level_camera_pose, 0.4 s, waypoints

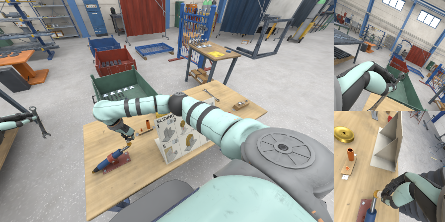R -208 505 301, -37 93 5, 92 37 -13, 7, tips 13 30 104, 20 46 105, 5 52 105. L -475 302 261, 50 31 81, 85 -1 -53, 0, tips 13 -33 104, 20 -44 105, 5 -42 105. Base. Head -29 46. Camera 713, 0 72 70, 100 0 0
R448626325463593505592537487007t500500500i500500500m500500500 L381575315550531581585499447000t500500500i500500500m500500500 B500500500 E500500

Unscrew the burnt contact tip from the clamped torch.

R448626325470593478574537556000t500509497i499497499m500495498 Lt503470484i496513494m498517488 E500499
